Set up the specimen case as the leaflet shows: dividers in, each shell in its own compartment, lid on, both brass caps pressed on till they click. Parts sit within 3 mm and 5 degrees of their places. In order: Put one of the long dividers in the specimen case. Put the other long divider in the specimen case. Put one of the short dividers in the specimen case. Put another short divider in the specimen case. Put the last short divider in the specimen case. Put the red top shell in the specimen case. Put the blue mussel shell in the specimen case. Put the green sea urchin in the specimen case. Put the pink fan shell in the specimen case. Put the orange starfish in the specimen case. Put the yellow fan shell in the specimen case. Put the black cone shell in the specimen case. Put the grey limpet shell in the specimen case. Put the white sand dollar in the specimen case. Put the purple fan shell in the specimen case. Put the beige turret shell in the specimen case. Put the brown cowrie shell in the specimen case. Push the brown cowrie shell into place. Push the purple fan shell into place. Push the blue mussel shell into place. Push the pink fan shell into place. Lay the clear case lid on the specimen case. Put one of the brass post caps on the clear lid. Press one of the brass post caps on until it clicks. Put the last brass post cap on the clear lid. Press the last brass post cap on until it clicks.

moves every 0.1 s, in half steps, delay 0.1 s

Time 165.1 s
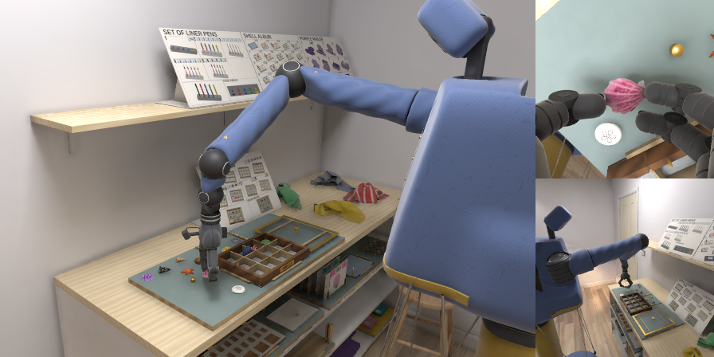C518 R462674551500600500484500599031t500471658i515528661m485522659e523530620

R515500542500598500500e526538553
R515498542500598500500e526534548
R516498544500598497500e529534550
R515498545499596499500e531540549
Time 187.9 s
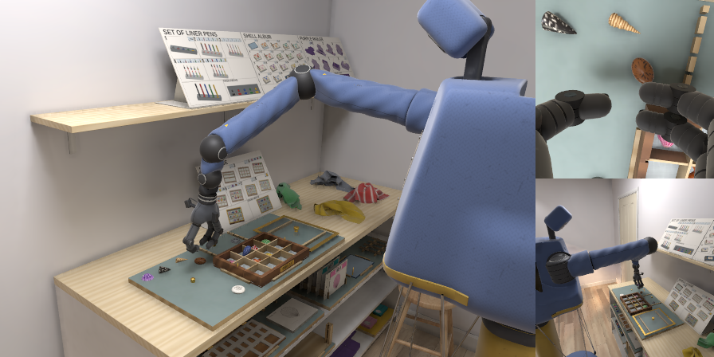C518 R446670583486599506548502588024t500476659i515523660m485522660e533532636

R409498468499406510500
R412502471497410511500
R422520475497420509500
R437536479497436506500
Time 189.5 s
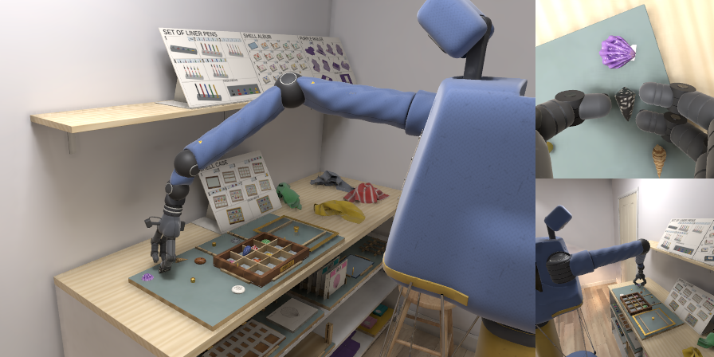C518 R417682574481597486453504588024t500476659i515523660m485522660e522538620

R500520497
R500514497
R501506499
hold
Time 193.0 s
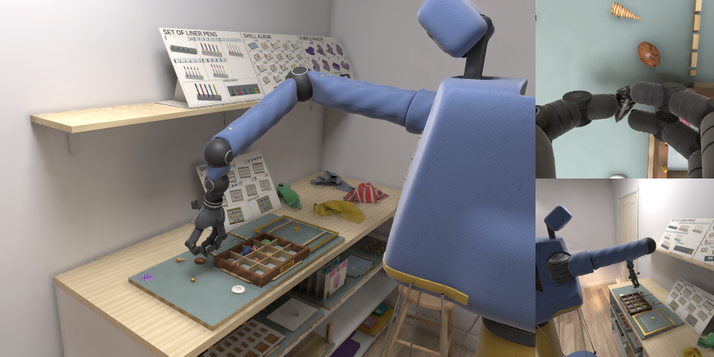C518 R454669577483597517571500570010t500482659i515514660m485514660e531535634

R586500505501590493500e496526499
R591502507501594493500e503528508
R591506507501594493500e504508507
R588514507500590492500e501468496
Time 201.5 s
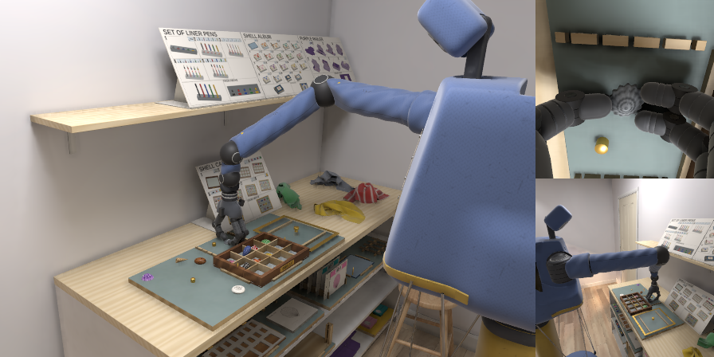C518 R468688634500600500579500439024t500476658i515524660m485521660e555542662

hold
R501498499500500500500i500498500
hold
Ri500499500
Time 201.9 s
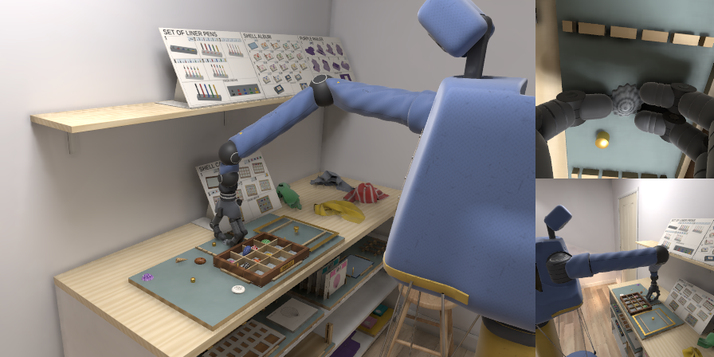C518 R467688633500600500581500441022t500477658i515523660m485521660e554542661

Rt500499500i500500499
Rt500498500i500502500m500502500
Rt500496500i500503500m500503500
Rt500496500i500504500m500505500
Rm500505500
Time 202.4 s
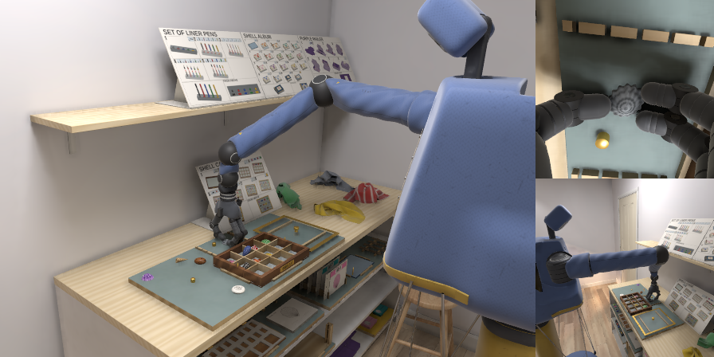C518 R467688633500600500581500441027t500475658i515525660m485523660e554542661

Rt500498500i500501500
Rt500499501
Rt500499501
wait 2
R500494497500512500500t500499500i500501500
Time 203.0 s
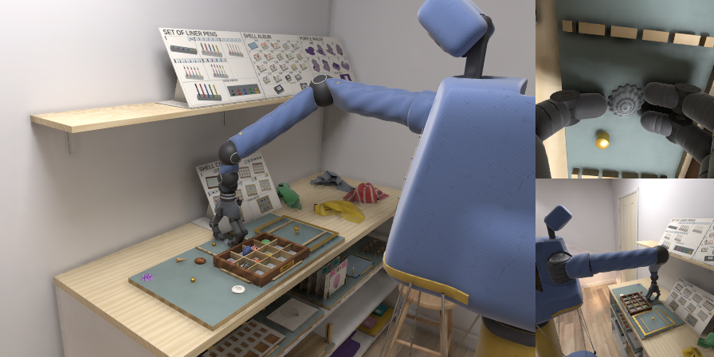C518 R467688633500600500581500441032t500472658i515527660m485527660e554542661

R500488497500528500500
R503482497500548500500
R503478497500566500500e509516508
R501476496500574500500e509516508
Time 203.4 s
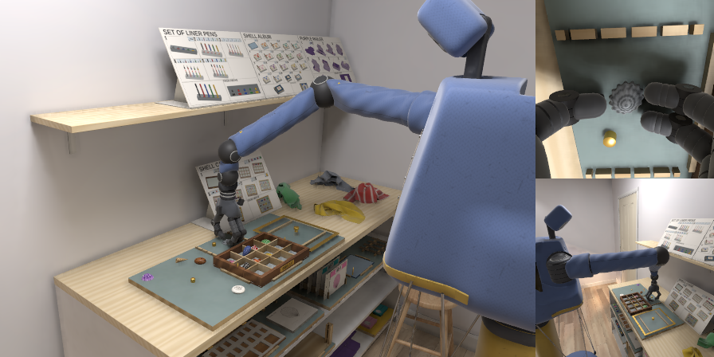C518 R467686633500600500568500426034t500471658i515527660m485527660e556543663

R501476496499572499500e509516508
R501482496499556499500
R500488497500536500500
R500492497500518500500
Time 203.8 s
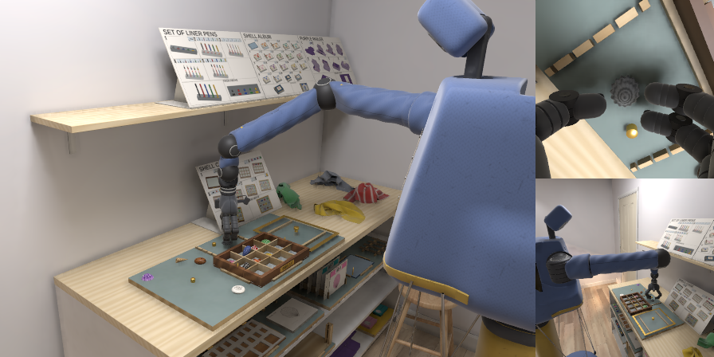C518 R467682633500600500524500403034t500471658i515527660m485527660e558546665

hold
hold
hold
R501508496
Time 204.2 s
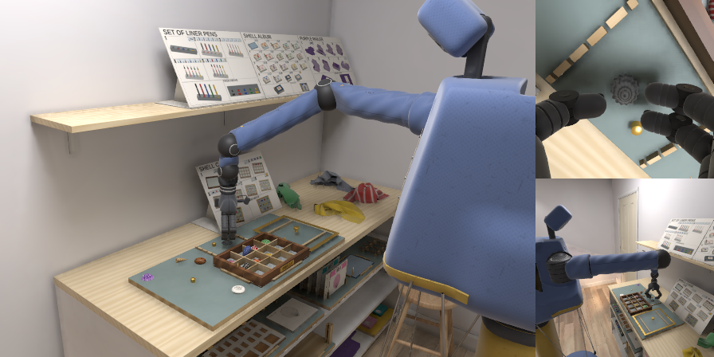C518 R467681633500600499516500401034t500471658i515527660m485527660e559546665

R501518496
R503526497
R503528497
R501524496
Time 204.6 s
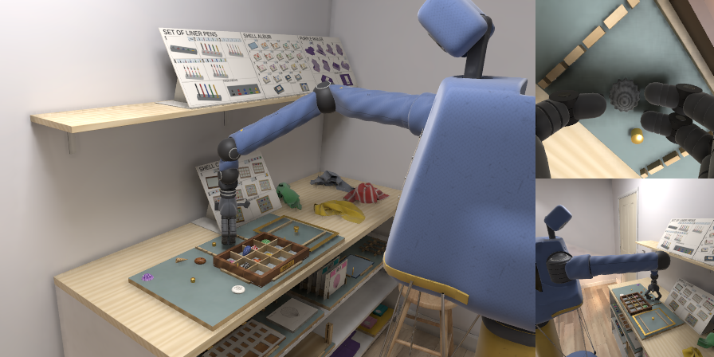C518 R467686633500600500516499401034t500471658i515527660m485527660e558549665

R500514497501502501500
hold
hold
Rt500505501i500497501m500496501
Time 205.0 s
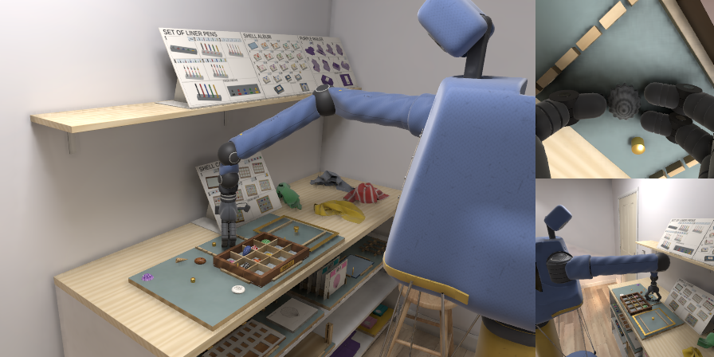C518 R467689633500600500515500401034t500471658i515527659m485527660e558551665

Ri500496501
Rt500505500m500495500
Rt500503500i500495500m500495500
Rt500498500i500495500m500499500
Rt500499499i500500499m500499499
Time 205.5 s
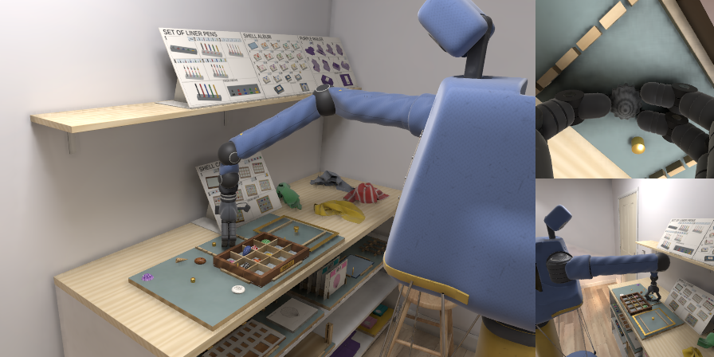C518 R467689633500600500515500401025t500475659i515523660m485523660e558551665

Rt500501498i500500499m500497498
Rt500504498i500499499m500496499
hold
hold
Rm500495499
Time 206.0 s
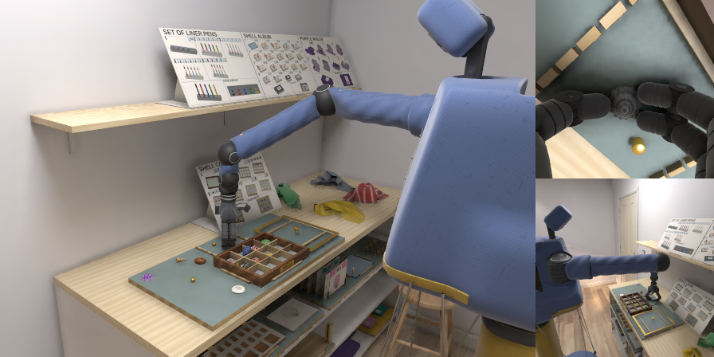C518 R467689633500600500515500401024t500475658i515520659m485523660e558551665

Ri500499500
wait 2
R500494497
R500486497
R500476497
R503468497501498499500
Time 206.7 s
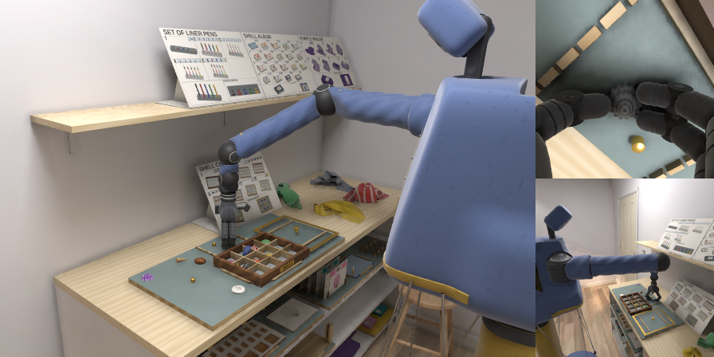C518 R467688633500600500515500401023t500475658i515520659m485523661e558551665

R504458496501496499500
R507454496500492500500e506470503
R514464494500484500500
R521476493500474500500
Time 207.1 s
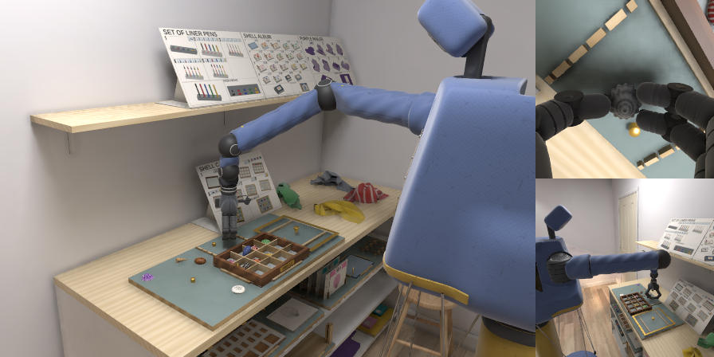C518 R468680632500600500518500402023t500475658i515520659m485523661e559545666

R524488490500470500500
R524492490501470499500
R524496490501472499500
R524496490499470499500
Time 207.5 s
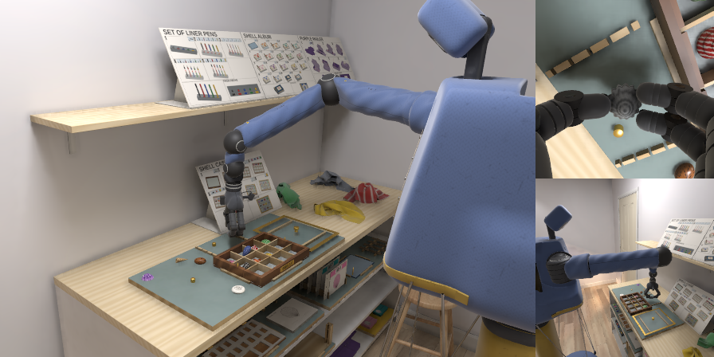C518 R473677631500600501538501408023t500475658i515520659m485523661e562541667

R525498491499470499500
R524496490500470500500
R524496490500472500500e506490503
R525496491500472500500t500504499i500499500m500494497e506488503
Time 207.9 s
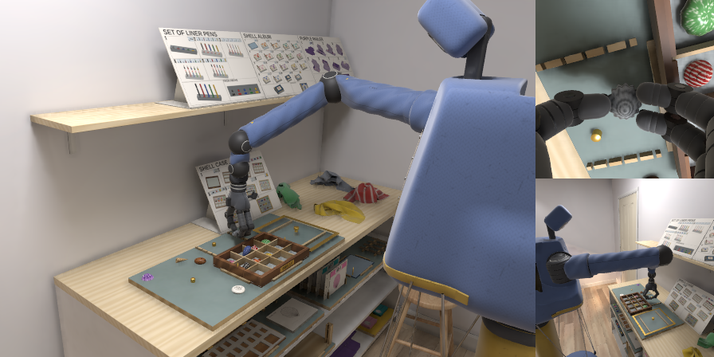C518 R478677629500600500558500418023t500475658i515520659m485523661e564539669

R528496491500472500500
R531498488500472500500
R541498486500478500500
R551496482500486500500
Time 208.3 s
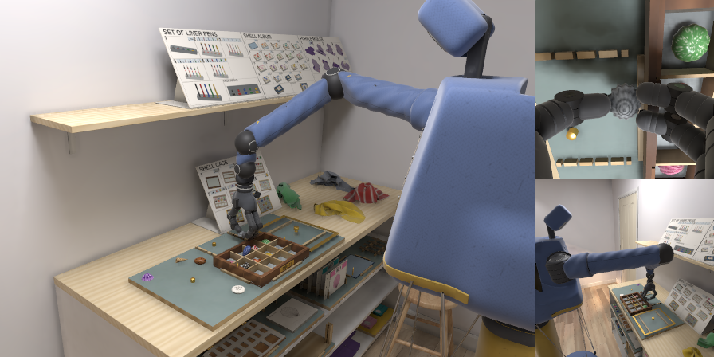C518 R484677628500600500574500432023t500475659i515520659m485522660e567536670

R560496480
R565498479501498499500e530496518
R567498476e527498515
R566498475e530500518
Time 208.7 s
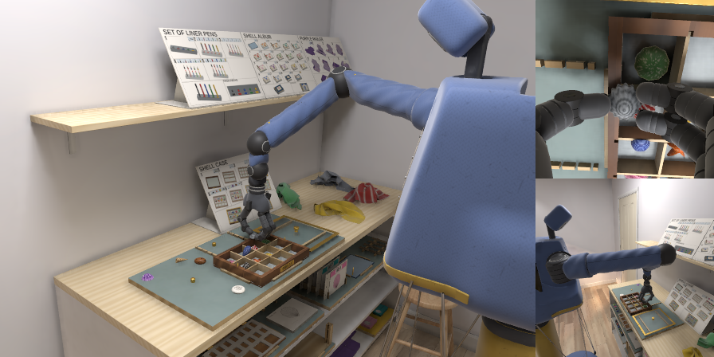C518 R496677624499600500578501437023t500475659i515520659m485522660e573534674

R566498478499500499500e534502519
R565498479e533502518
R558498481
R545498485
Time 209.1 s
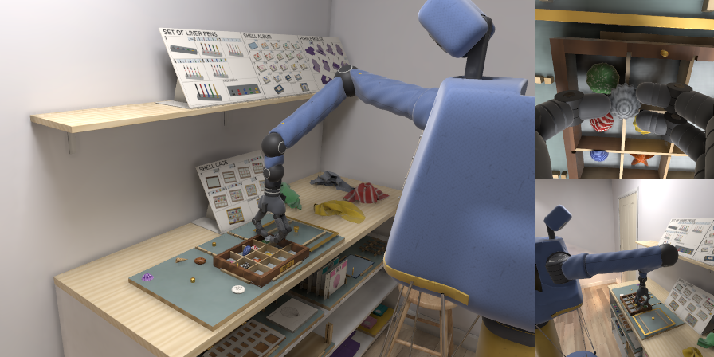C518 R510677620500600500578501438023t500475659i515520659m485522660e580534678

R530504490
R515508493
hold
hold
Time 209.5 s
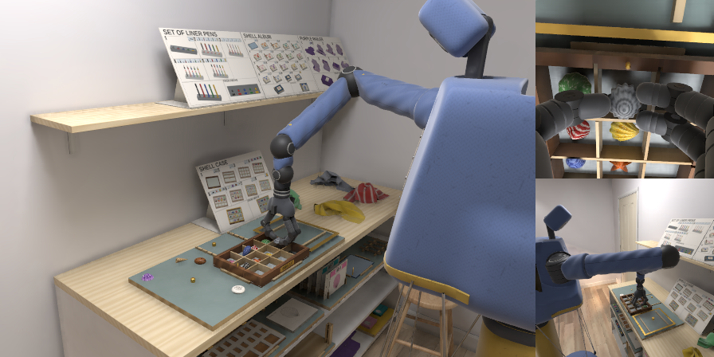C518 R517678618500600500578500438023t500475659i515520659m485522660e583535680

R500498497500498500500
hold
hold
R501504499
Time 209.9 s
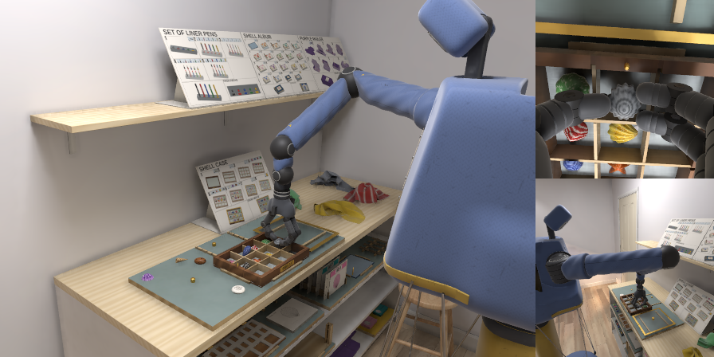C518 R517678618500600500579500438023t500475659i515520659m485522660e583535680

R501510499
R501508499
R500500497
hold
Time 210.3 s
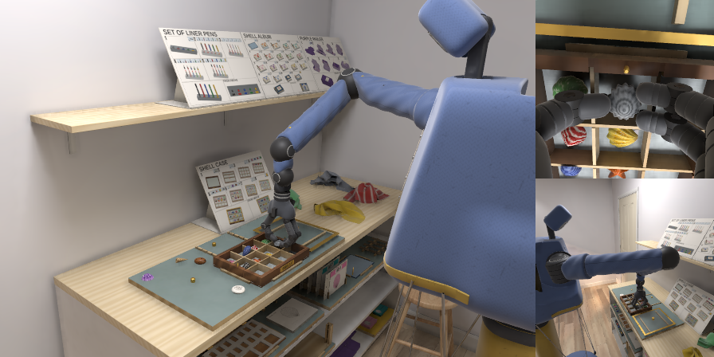C518 R517680618500600500579500438023t500475659i515520659m485522660e583536680

hold
Rt500502499m500497499
Rt500500501m500499500
Rt500498500i500502500m500502500
Rt500497500i500503500m500503500
Rt500494499i500508500m500507500
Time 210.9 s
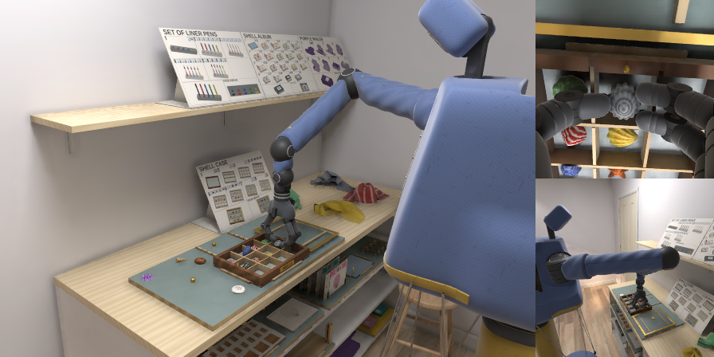C518 R517680618500600500579500438024t500475660i515520659m485522660e583536680

Rt500491501i500512501m500510500
Rt500493500i500511501
hold
hold
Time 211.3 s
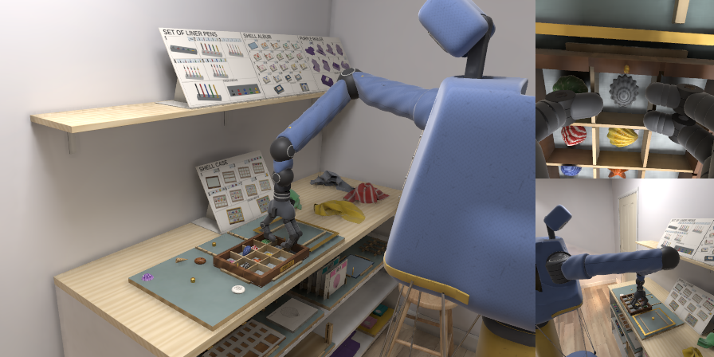C518 R517680618500600500579500438042t500466660i515530660m485531661e583536680

hold
hold
hold
R500484494i500499500m500498499
R494470486t500504499i500496499m500495498
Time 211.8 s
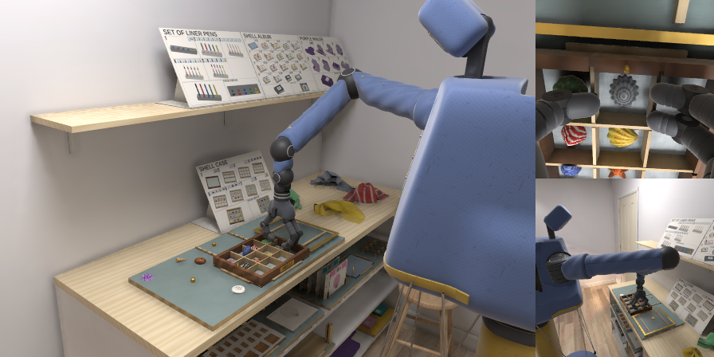C518 R517680618500600500579500438046t500465659i515533660m485533661e583536680

R481470457500506500500t500500499i500499500m500498499e469486481
R466482426500514500500t500504498i500496499m500496499e437496464
R453490399501518499500t500501500i500500501m500501501e413508452
R446494386500520500500e403514440
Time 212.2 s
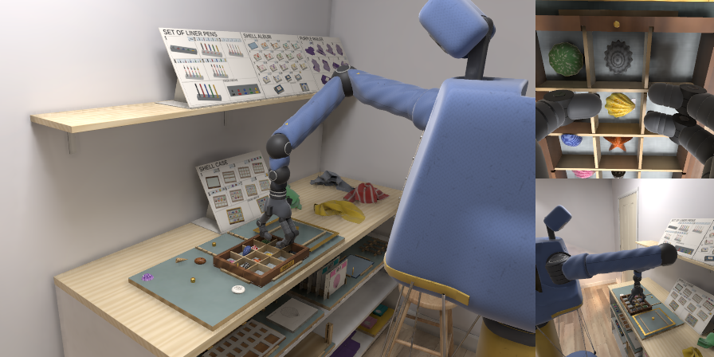C518 R512675607500600500574500433040t500467658i515530660m485530659e576533676

R444498382500520500500e401518433
R445498384500520500500e408522434
R445496384500520500500e411520428
R445500381499520501500e414522422
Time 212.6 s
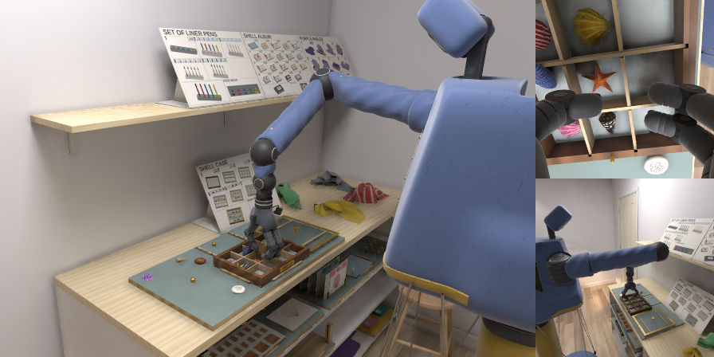C518 R499675582500600500563500422040t500468658i515531661m485531660e555536661

R443500381499520501500e418524418
R445498386500520500500e425522419
R453514399500518500500e436532428
R465528421499514501500e451536439
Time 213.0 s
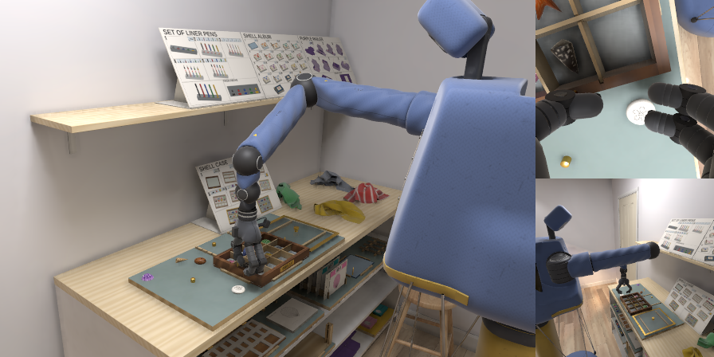C518 R487676558501600500551500414040t500468658i515531661m485531660e536540643

R479534455e472534465
R494532483e490530487
R500518497e500522500
R501504499
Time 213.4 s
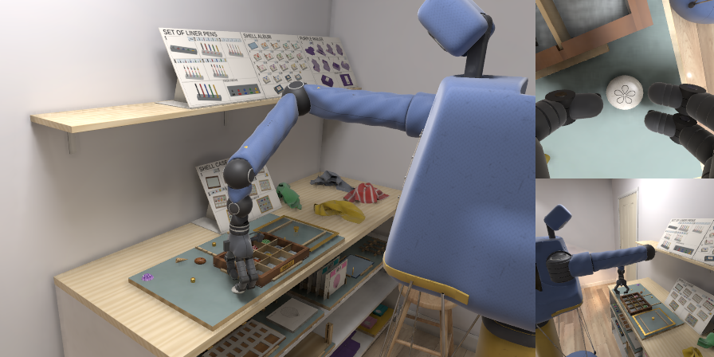C518 R483683550501600500547500412040t500468658i515531661m485531660e529547633

R501498499501500501500
hold
hold
hold
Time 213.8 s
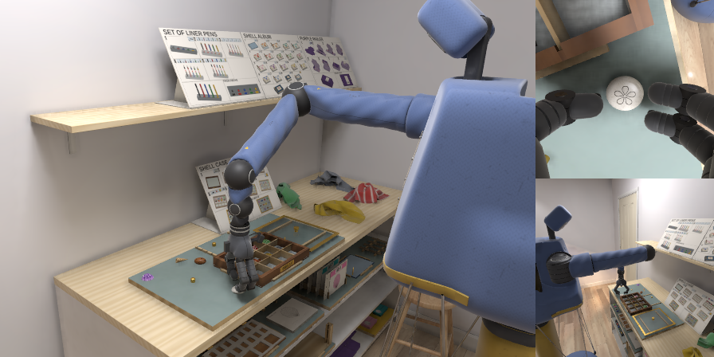C518 R483683550500600500547500412040t500468658i515531661m485531660e529547633

hold
R501500499
hold
hold
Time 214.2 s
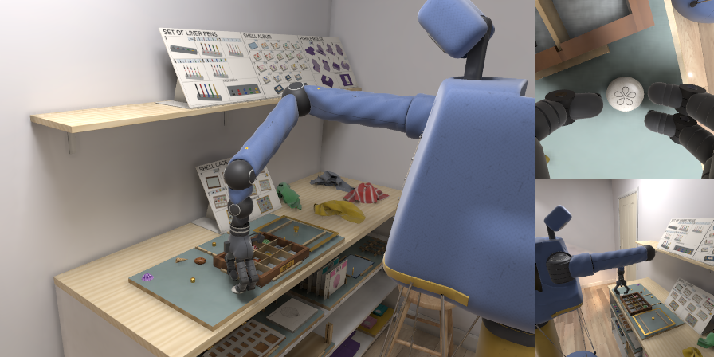C518 R483683550500600500547500412040t500468658i515531661m485531660e529548633

hold
R500512497500494500500
R500524497500490500500
R500526497
R500518497500498500500
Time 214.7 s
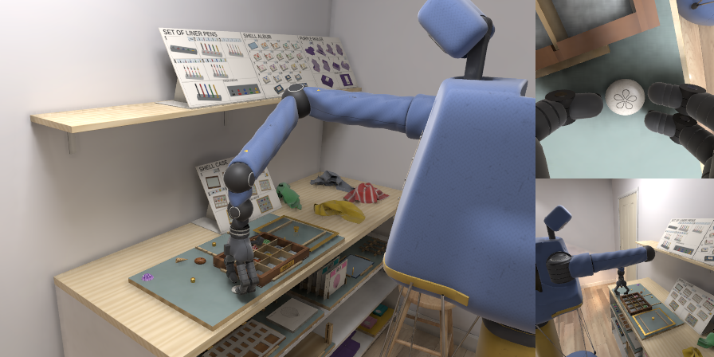C518 R483686550500600500550500413040t500468658i515531661m485531660e528549633

R500510497
hold
Ri500501500
hold
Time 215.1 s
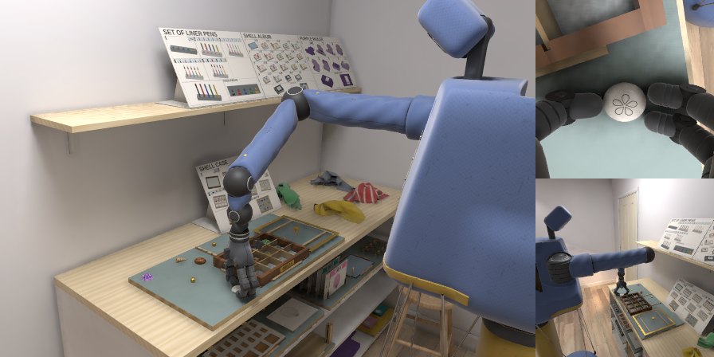C518 R483689550500600500551500414040t500468658i515531660m485531660e528551632

Rt500504500i500496500m500496500
Rt500505500
hold
Ri500496501m500496501
Rt500502501i500496501m500496501
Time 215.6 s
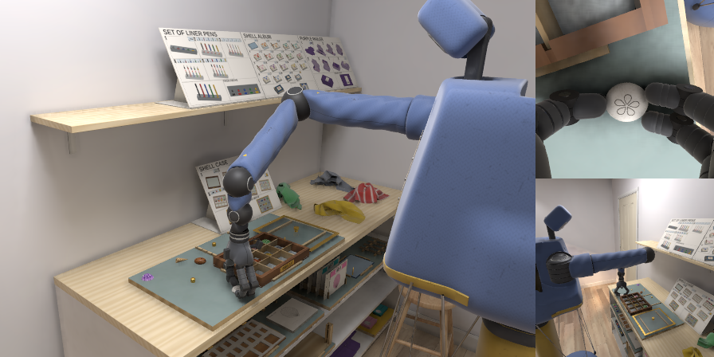C518 R483689550500600500551500414032t500472658i515527659m485527660e528551632

Rt500497501i500501501m500496501
Rt500499500i500500499m500500499
Rt500501498i500499499m500499499
Rm500500499
Rt500503499i500498500m500498500
